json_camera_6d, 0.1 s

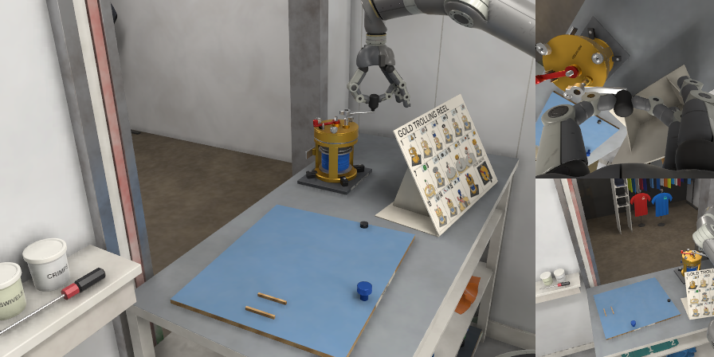R 328 -238 1610, 4 92 40, 99 -10 12, 22, tips 0 -25 158, 30 95 177, 0 20 160, -30 95 176. Base. Camera 1522, -4 -91 -41
{"arm": {"position": [0.328, -0.238, 1.610], "rotation": [-0.150, -0.391, 0.908, 0.988, -0.099, 0.120], "gripper": 0.022, "thumb": [0.000, -0.025, 0.158], "index": [0.030, 0.095, 0.177], "middle": [0.000, 0.020, 0.160], "ring": [-0.030, 0.095, 0.176]}, "base": [0.000, 0.000, 0.000]}

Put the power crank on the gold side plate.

{"arm": {"position": [0.328, -0.238, 1.611], "rotation": [-0.147, -0.356, 0.923, 0.988, -0.103, 0.117], "gripper": 0.007, "thumb": [0.000, -0.015, 0.152], "index": [0.030, 0.096, 0.176], "middle": [0.000, 0.003, 0.151], "ring": [-0.030, 0.095, 0.176]}, "base": [0.000, 0.000, 0.000]}
